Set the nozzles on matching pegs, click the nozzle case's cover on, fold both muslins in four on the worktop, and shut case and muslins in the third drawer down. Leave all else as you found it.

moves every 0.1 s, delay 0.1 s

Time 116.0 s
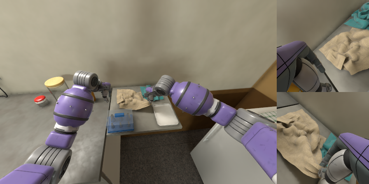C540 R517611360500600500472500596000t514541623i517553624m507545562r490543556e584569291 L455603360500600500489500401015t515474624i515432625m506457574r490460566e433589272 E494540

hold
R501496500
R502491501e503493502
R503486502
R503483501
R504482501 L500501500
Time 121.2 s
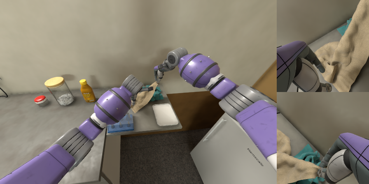C540 R530590386500600500463500593000t514541623i517553624m507545562r490543556e578554301 L491611360500600500526500403016t515475624i515432625m506457574r490460566e449583281 E494540

L504522499
L502511500
L500503500
hold
hold
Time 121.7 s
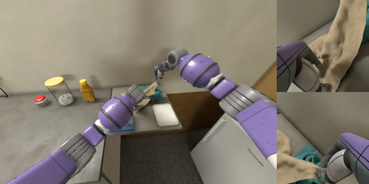C540 R530590386500600501463500593000t514541623i517553624m507545562r490543556e578554301 L493621359500600500526500403016t515475624i515432625m506457574r490460566e451586278 E494540

L500506500
L500512500
L500513500
L500511500
L500509500
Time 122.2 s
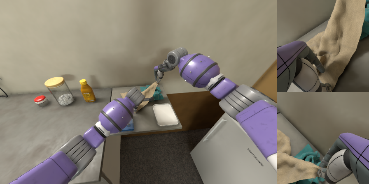C540 R530590386500600500463500593000t514541623i517553624m507545562r490543556e578554301 L493625359500600500526500403016t515475624i515432625m506457574r490460566e451587277 E494540

L500508500
L500506500
L500507499
L500508499t501498500i500501500
Lt501493499i501505499
Lt503480495i503517495m500500497r500500498
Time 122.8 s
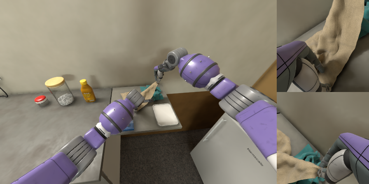C540 R530590386500600501463500593000t514541623i517553624m507545562r490543556e578554301 L493627360500600501526501403015t514475624i515432625m506457574r490460566e451587277 E494540

Lt504469489i504528489r500500497
Lt505467487i504526488m500500497
Lt503480491i503515493m500500497r500500497
Lt502487495i502510496m500500497r500500497
Lt503485495i502511496m500500497
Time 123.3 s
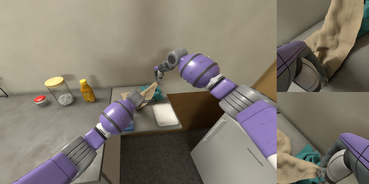C540 R530590386500600500463500593000t514541623i517553624m507545562r490543556e578554301 L493628359500600500526500403000t515458620i518449620m506457571r490460563e451588277 E494540

Lt500510505i498490505m500500505r500500505
Lt501499501i499498502m500500504r500500504
Lt502487495i501511496m500500501r500499501
Lt503479491i503518492m500500497r500500497
Lt503478490i503519491m500500497r500500497
